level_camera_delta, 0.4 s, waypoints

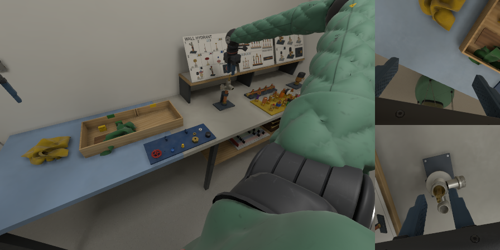R 297 360 953, 15 98 8, 46 0 -89, 33. L -653 263 397, 0 100 0, 74 0 67, 110. Head -42 41. Camera 1409, 0 66 75, 100 0 0

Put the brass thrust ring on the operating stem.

R467488457492485514500 L500500500500500500500
